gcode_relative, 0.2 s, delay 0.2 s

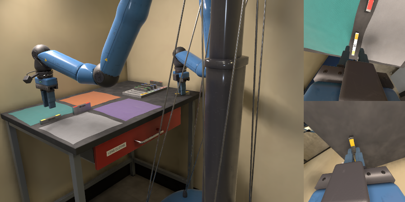R 281 -323 821, -3 -7 -100, 94 -35 0, 12. L 538 346 877, 0 0 -100, -100 -5 0, 30. Base. Camera -507 885 1210, 62 -73 -29, -77 -64 -3

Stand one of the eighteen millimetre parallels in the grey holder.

T1 G91 G1 X0.0 Y0.1 Z7.6 A0.0 B0.0 C0.0 S0.5
